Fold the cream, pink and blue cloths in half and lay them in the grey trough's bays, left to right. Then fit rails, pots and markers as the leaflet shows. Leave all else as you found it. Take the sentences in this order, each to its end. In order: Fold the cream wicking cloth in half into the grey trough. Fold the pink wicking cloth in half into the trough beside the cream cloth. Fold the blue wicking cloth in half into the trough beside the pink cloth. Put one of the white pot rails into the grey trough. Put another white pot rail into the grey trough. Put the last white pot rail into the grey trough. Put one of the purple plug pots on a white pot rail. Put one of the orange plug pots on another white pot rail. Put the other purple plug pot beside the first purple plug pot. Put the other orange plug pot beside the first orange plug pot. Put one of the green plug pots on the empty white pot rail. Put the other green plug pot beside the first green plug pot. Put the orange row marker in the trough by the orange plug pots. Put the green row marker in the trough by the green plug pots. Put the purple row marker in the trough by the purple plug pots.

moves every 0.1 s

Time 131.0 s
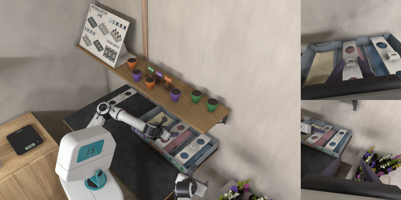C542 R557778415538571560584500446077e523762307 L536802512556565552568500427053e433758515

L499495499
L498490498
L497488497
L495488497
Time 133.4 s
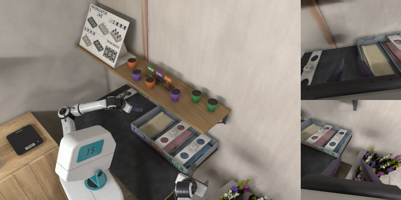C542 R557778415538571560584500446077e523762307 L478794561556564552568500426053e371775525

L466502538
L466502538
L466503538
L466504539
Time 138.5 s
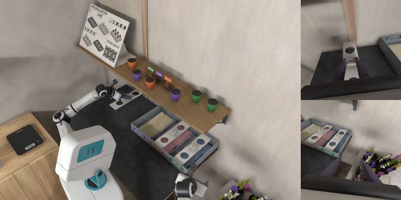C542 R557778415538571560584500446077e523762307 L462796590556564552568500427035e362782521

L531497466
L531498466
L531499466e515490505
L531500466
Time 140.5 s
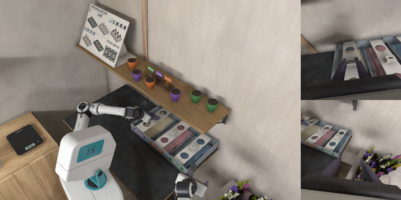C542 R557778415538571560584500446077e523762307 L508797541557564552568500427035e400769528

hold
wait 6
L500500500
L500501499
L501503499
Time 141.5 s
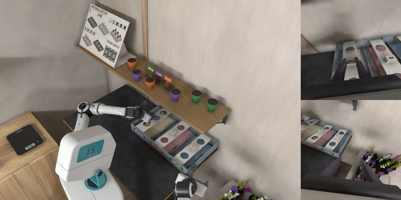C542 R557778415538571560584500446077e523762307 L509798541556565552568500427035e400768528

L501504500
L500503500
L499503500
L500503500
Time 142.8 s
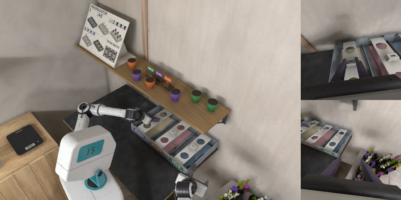C542 R557778415538571560584500446077e523762307 L509801541556565552568500427035e400770528

L500503500
L500503500
L499503500
L499503500
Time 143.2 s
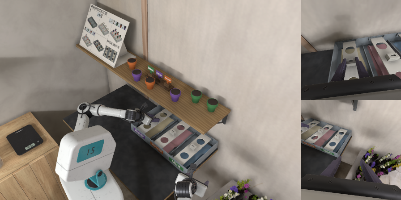C542 R557778415538571560584500446077e523762307 L509802541556564552568500427035e400771528

L499504500
hold
hold
L500502500
L500501500500500501518
L500500500
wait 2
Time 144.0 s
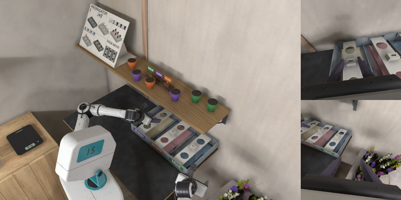C542 R557778415538571560584500446077e523762307 L509802541556564552568500427053e400771528

hold
hold
L499496499
L497493497
L495490496500500499500
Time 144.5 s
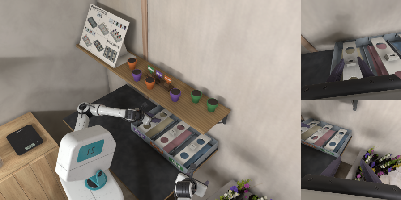C542 R557778415538571560584500446077e523762307 L508801541556564552568500427053e400770528

L494489495
L493487494501500499500
L491486494502500498504
L486484492502500497500
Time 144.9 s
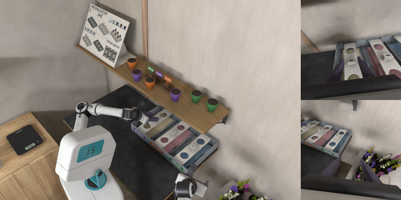C542 R557778415538571560584500446077e523762307 L505795538558562553568500427053e397769528

L481482492503500497508e483494498
L477480491504500496500
L474478491504500496505
L472476494504500496500
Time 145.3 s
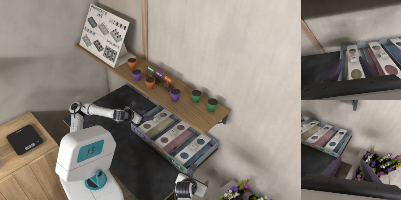C542 R557778415538571560584500446077e523762307 L495786534561555556568500427066e388768527

L472473496504500496508
L470469499504499496500
L467465502504499495506
L466463505504500496500
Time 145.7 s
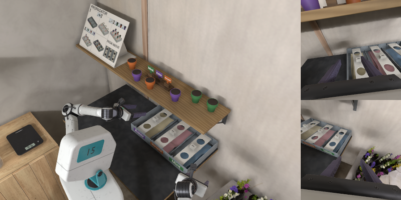C542 R557778415538571560584500446077e523762307 L481773533565547560568500427080e376769525

L467461507503500497500
L473459507502500498500
L478458506501500499500
L481456506e499487497
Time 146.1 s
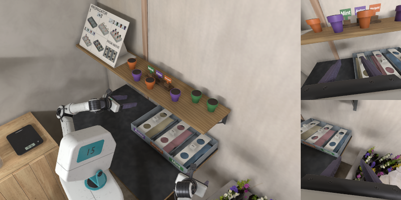C542 R557778415538571560584500446077e523762307 L469755536566543561568500427080e369769523

L483455506
L486456506
L491457505
L497458506
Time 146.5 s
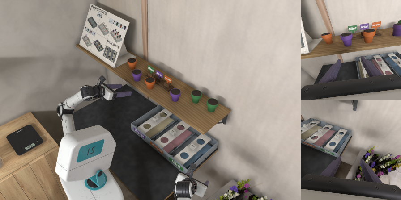C542 R557778415538571560584500446077e523762307 L463738538566543561568500427080e373761522

L502460508
L507464511
L511471513e514481494
L513483514
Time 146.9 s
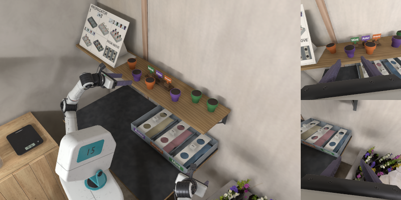C542 R557778415538571560584500446077e523762307 L465720543566544561568500427080e381751520

L514493513
L515499514501500499500
L514500513
L508500508
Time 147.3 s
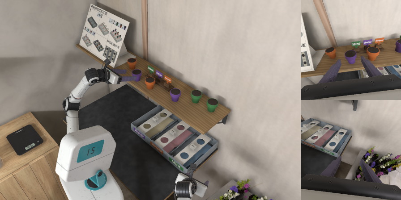C542 R557778415538571560584500446077e523762307 L471718549566543561568500427080e385750520

hold
L500500500
hold
hold
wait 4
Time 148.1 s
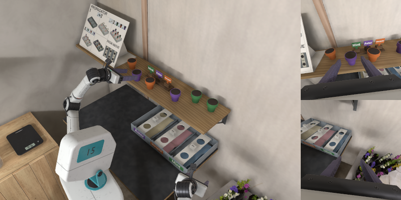C542 R557778415538571560584500446077e523762307 L472718549566542562568500427080e385750520

L504501504
L509502508500500500496
L511503510
L510502509
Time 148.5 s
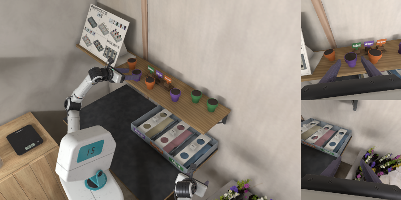C542 R557778415538571560584500446077e523762307 L475719552566543561568500427079e386750520

L509502508
L509502508
L508502507
L507501506
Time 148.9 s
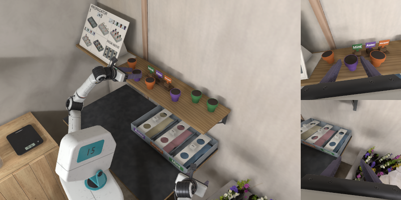C542 R557778415538571560584500446077e523762307 L479719556566543561568500427076e389750521

L505501505
L503501503
L502501502
hold
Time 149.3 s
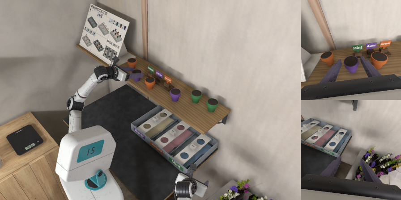C542 R557778415538571560584500446077e523762307 L481720557566543561568500427076e390751521

L500500500
hold
hold
hold
L500500500500500500495
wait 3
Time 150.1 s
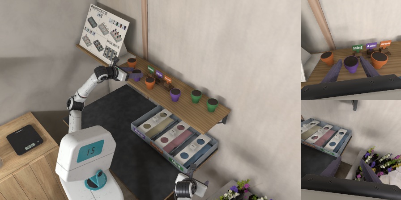C542 R557778415538571560584500446077e523762307 L481720557566542562568500427071e390751521

L500500500500500500495
hold
L500500500500500500495
hold
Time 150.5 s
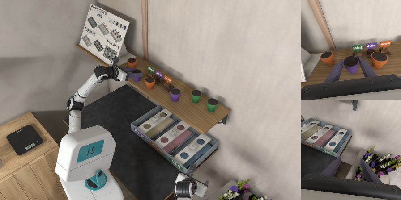C542 R557778415538571560584500446077e523762307 L481720557566542562568500427061e390751521

L500500500500500500495
hold
L500500500500500500495
hold
hold
L500500500500500500505
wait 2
L499496499
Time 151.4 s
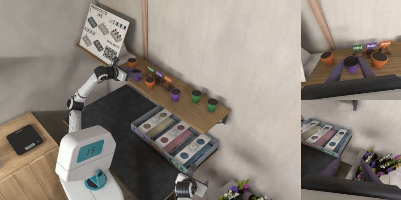C542 R557778415538571560584500446077e523762307 L481720557566542561568500427056e390751521

L498492498
L496491496
L493494494
L487497488
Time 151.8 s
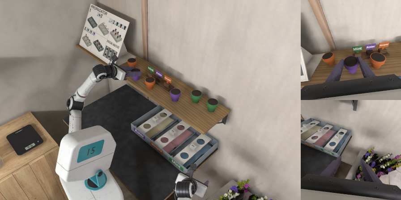C542 R557778415538571560584500446077e523762307 L479717556566543561568500427056e390749520

L481498482
L476499478
L475500478500500500500
L478504480e484502499
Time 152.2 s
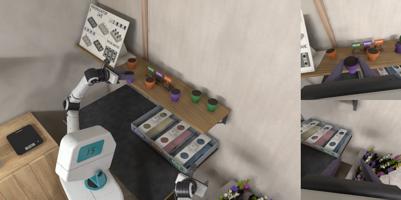C542 R557778415538571560584500446077e523762307 L469716547567541562568500427056e384750520

L483509484
L488517488
L493526491
L501534491
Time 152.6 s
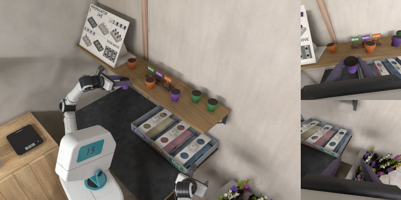C542 R557778415538571560584500446077e523762307 L464722541567541562568500427056e377755521

L509538489
L515542487
L517544487
L518543491
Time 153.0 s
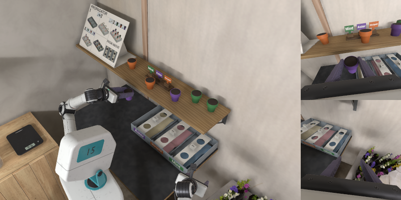C542 R557778415538571560584500446077e523762307 L469742536567541562568500427056e375763523

L518542496
L521541503e499511502
L525540508e501509502
L526539511
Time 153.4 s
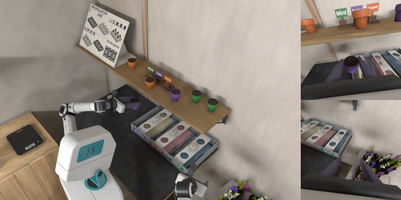C542 R557778415538571560584500446077e523762307 L477758536566542562568500427056e374768524

L525538512500500500500
L524538514
L524538515
L524535516
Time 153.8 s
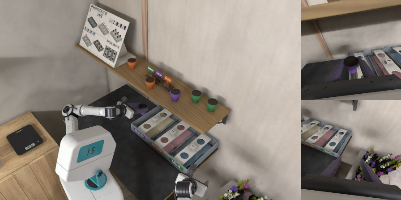C542 R557778415538571560584500446077e523762307 L490777543566542562568500427056e378772526

L524530517
L525522517e515501503
L526513517
L528506516
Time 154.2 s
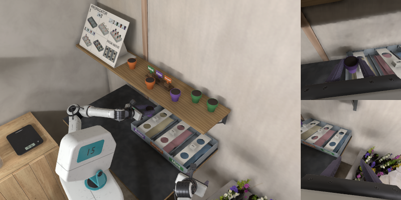C542 R557778415538571560584500446077e523762307 L501788550566542562568500427056e385774528

L529504515
L526502512
L522500507
L520500504
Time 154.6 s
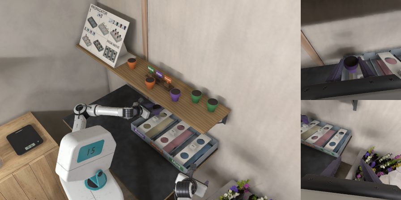C542 R557778415538571560584500446077e523762307 L512790555566542562568500427056e395773529

L519500502
L517500500
L514500499e515494498
L513500497
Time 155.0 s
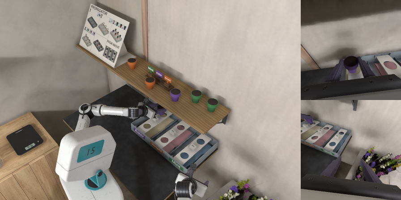C542 R557778415538571560584500446077e523762307 L519790555566542562568500427056e402772528

L511500495
L506500497
hold
hold
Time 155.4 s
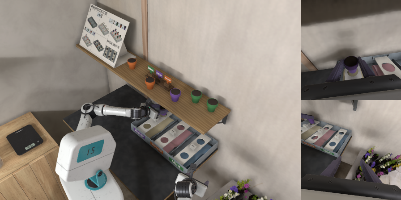C542 R557778415538571560584500446077e523762307 L523790554567542562568500427056e405771528

hold
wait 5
L500503500
L500506500
L500508500
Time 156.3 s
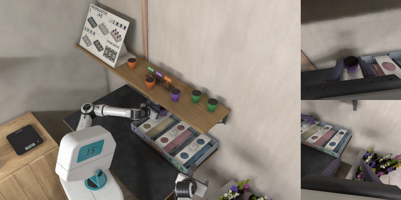C542 R557778415538571560584500446077e523762307 L523792554567542562568500427056e405772528

L500509500
L500510500
L500511500
L500512500
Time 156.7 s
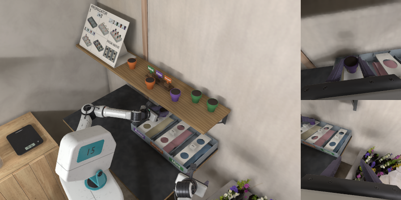C542 R557778415538571560584500446077e523762307 L523796554567542562568500427056e404774528

L500511500
L500510500
L500509500
L500507500
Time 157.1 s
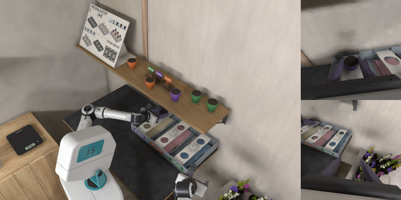C542 R557778415538571560584500446077e523762307 L523801554567542562568500427056e404776529

L500505500
L500503500
L500503500
hold
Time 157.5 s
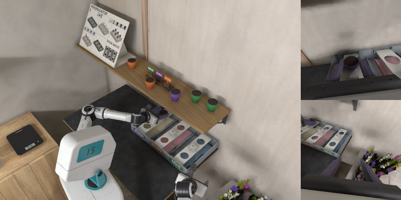C542 R557778415538571560584500446077e523762307 L523802554567542562568500427056e404776529

L500503500
hold
hold
L500502500500500501519
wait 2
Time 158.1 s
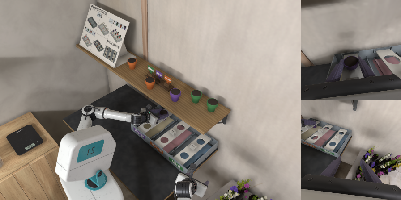C542 R557778415538571560584500446077e523762307 L523802554567542562568500427056e404776529

hold
hold
L500500500
hold
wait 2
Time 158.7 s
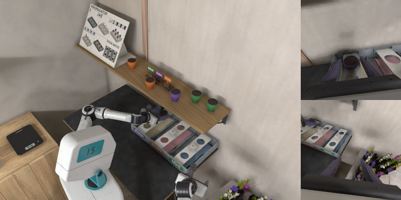C542 R557778415538571560584500446077e523762307 L523802554566542562568500427075e404777529

L499496499
L498493498
L496491496
L494490495
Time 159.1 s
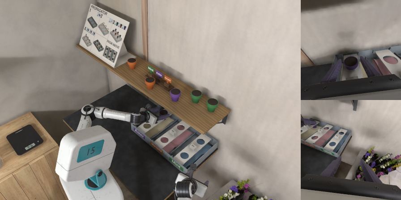C542 R557778415538571560584500446077e523762307 L522800553566542562568500427075e404776529

L490488491
L486487487e489493500
L480486482e487491499
L476485478499499500500
